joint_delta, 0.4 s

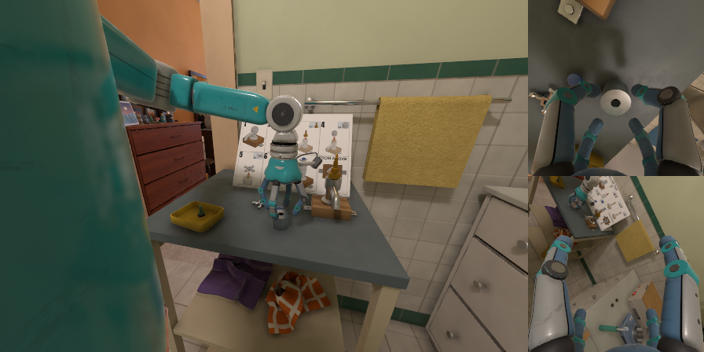R joints 34 74 26 106 -56 86 -114, 382 -350 473, 42 81 -40, 91 -41 11, 126, tips 0 -73 123, 72 0 123, 0 72 123, -72 0 123. L joints 47 77 -58 117 -101 80 -12, 383 359 52, -1 0 -100, 47 -88 0, 55, tips 0 34 123, 34 0 123, 0 -34 123, -34 0 123. Torso joints 452. Head 55 19. Camera 130 76 267, 55 77 -33, 81 -58 0

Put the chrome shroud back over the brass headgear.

L481482486483470480497501t500500500i499500500m500500500r500500500
